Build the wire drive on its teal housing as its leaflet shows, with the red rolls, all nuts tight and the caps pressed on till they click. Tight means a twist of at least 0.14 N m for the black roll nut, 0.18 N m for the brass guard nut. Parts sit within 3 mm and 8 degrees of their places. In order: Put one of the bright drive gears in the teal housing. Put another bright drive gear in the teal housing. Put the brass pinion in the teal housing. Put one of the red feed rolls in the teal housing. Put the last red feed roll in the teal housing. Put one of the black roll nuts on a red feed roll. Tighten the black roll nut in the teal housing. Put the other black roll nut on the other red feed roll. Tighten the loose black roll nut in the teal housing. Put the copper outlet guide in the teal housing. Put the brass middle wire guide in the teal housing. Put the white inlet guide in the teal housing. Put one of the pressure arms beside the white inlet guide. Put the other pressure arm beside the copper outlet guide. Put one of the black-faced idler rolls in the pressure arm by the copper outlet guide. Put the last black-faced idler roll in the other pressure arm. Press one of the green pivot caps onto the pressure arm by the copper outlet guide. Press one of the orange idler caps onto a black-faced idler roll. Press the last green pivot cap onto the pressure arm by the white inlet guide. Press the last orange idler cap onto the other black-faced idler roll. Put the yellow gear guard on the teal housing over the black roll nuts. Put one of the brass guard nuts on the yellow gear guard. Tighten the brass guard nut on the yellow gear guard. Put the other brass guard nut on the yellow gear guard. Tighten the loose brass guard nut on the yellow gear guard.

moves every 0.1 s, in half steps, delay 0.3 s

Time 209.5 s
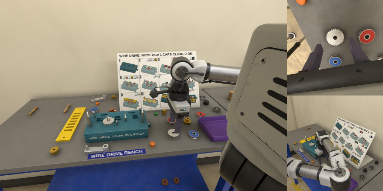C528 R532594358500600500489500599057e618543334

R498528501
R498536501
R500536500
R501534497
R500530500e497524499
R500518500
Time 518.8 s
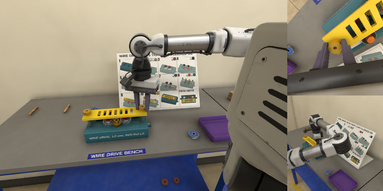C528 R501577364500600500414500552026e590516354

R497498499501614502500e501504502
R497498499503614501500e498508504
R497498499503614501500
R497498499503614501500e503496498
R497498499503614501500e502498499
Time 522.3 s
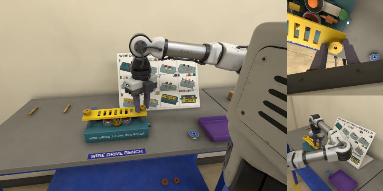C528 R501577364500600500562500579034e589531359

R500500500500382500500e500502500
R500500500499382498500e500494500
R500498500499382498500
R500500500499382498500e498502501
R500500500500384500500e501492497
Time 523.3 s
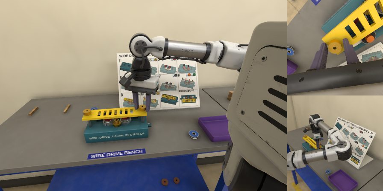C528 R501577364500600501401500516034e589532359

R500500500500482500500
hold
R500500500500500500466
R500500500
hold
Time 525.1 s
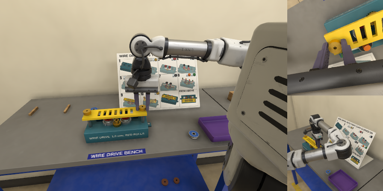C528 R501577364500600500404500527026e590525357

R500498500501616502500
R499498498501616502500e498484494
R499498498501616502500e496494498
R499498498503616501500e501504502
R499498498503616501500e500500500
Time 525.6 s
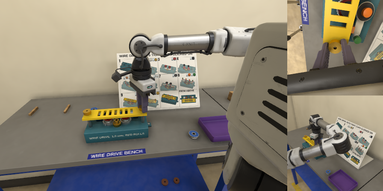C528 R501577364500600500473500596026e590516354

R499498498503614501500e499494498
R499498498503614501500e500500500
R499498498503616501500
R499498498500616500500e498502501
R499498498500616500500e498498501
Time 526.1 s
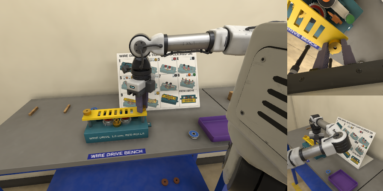C528 R501577364500600500568500573026e590516354

R499498498500616500500e499504503
R499498498502612499500e498500501
R497498499502594499500
R498498501500572500500e500498500
R498498501501540502500
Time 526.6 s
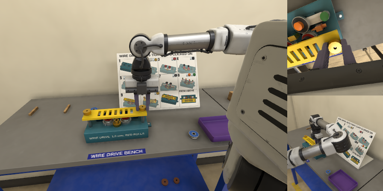C528 R501577364500600500598500481027e590516354

R500500500501516502500
R500500500
hold
R500500500500502500514
R500500500500502500508
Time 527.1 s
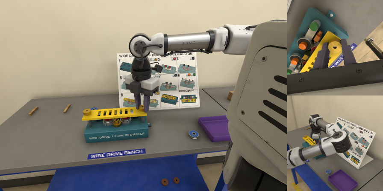C528 R501577364500600500582500442026e590516354

hold
hold
hold
hold
hold
hold
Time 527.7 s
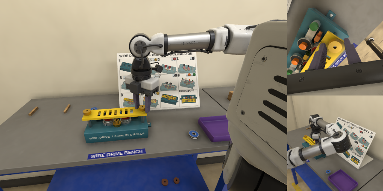C528 R501577364500600500581500442034e590516354

hold
R498482501
R496462498500500500540
R486440490500500500540e487478499
R477430480500500500540e475490510
R462436468500500500540e460500522
R451452460500500500540e450492522
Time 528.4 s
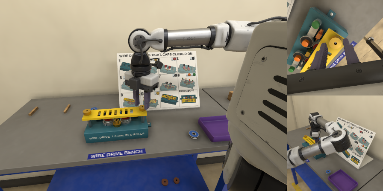C528 R500570363500600500581500442034e589513353

R453468462500500500540e452482515
R464482471500500500540
R483492485500500500536
hold
R500500500
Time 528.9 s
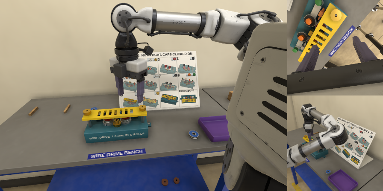C528 R489558354500600501581500442074e579510357

hold
hold
hold
hold
hold
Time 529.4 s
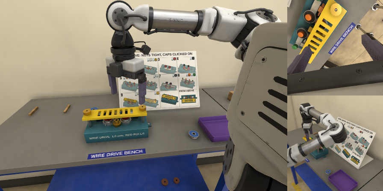C528 R489558354500600501581500442110e578509357

hold
hold
hold
hold
hold
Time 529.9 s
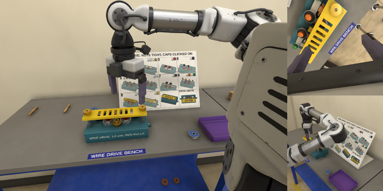C528 R489558354500600501581500442110e578509357

hold
hold
hold
hold
hold
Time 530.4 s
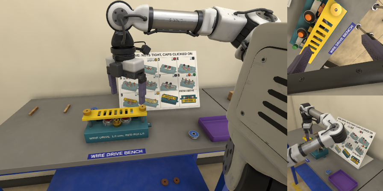C528 R489558354500600501581500442110e578509357

done
